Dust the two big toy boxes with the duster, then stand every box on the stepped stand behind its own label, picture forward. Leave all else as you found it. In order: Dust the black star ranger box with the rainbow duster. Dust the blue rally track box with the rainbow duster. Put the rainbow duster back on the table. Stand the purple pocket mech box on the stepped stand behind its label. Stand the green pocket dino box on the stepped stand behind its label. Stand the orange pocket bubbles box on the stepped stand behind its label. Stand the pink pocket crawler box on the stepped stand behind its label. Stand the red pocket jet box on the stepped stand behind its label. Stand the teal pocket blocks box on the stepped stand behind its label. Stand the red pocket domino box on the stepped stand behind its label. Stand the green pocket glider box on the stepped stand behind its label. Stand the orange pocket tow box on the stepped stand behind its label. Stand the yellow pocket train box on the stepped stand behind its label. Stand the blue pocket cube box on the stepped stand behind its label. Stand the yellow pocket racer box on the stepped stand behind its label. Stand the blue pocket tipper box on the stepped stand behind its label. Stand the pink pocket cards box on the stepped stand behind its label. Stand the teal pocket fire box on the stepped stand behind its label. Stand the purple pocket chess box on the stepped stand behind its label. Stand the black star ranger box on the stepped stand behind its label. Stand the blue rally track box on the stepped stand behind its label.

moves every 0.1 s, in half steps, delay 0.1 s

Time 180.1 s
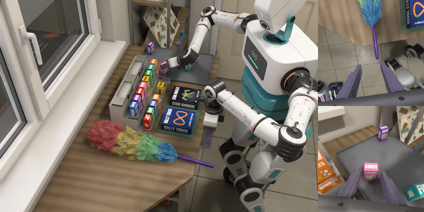C542 R508795659457568560587512548050e566734684 L547768490500600500526500597050e598707435

R507440492443550513500
R503444495445552509500
R503446495449554507500
R500458496459550503500
R498474503465544500500
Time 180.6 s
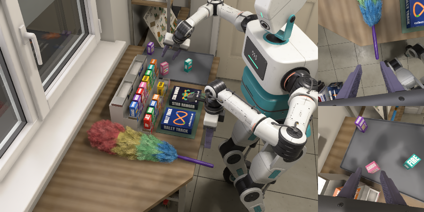C542 R510779656474589537594532491050e573724690 L547768490500600500526500597050e598707435

R490496517467544497500
R480510530467546497500
R477516531470546496500
R482520526474546494500
R492534514473548491500
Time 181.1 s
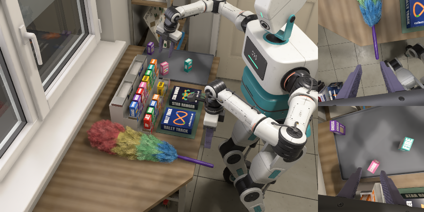C542 R506779662489598516581518444050e576721692 L547768490500600500526500597050e598707435

R499548502472550488500
R501550498480538490500
R501546498490520494500
R503528499497508498500
hold
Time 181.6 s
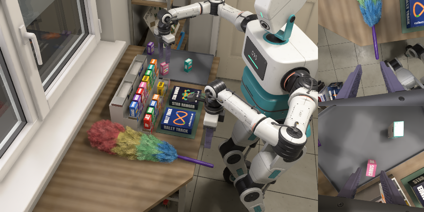C542 R505791663501600500558499419050e575724691 L547768490500600500526500597050e598707435

hold
hold
R498522499500498500484
R498544499
R500552500
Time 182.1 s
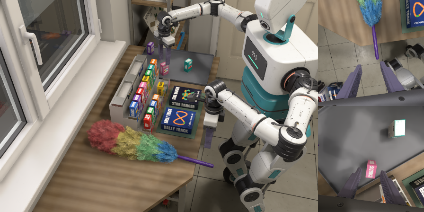C542 R505795663500600500558500419050e575724691 L547768490500600500526500597050e598707435

R500546500
R500528500
hold
hold
hold
R500498500500500500497
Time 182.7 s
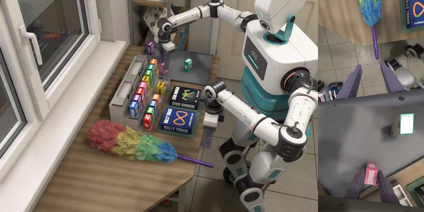C542 R505802663500600500558500419034e574727691 L547768490500600500526500597050e598707435

R500500500500500500496
hold
hold
R500500500500500500497
hold
R500500500500500500497
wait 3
R500476500
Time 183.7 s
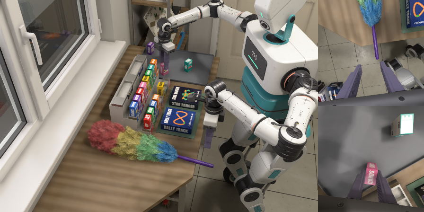C542 R505802663500600500558500419027e574727691 L547768490500600500526500597050e598707435

R500448500
R500422500
R501410498
R501422498
R500446500
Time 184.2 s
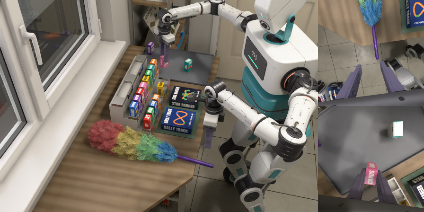C542 R505787663500600500558500419027e575723691 L547768490500600500526500597050e598707435

R499474502
R500492500
hold
R498500499
R502502497500498500500
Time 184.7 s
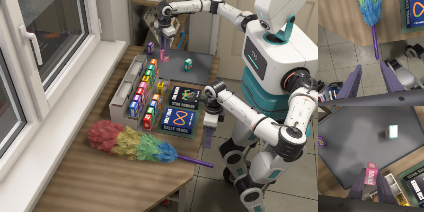C542 R505780663500600500558500419027e574722691 L547768490500600500526500597050e598707435

R513504482500488500500
R526508464500476500500
R534514436500458500500
R534520416500442500500
R511524408500436500500e464520478
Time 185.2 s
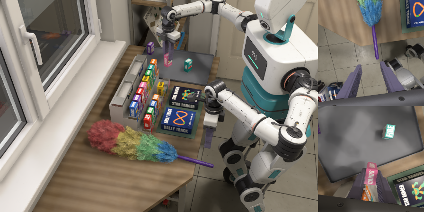C542 R510781655500600500572500431027e575723691 L547768490500600500526500597050e598707435

R485526416500438500500e447524468
R471522439500454500500
R470518464498472499500
R480524483498486499500
R490532494500494500500
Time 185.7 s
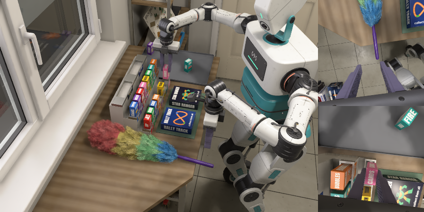C542 R507788635500600500596500473027e564728684 L547768490500600500526500597050e598707435

R498524499
hold
hold
hold
R498508499
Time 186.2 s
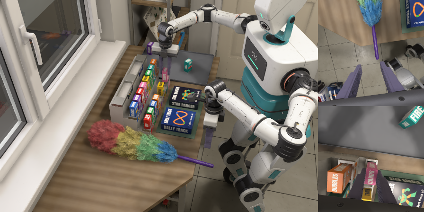C542 R506792635500600500597500475027e563730683 L547768490500600500526500597050e598707435

R498514499
R500518500
R500518500
R500518500
R500516500
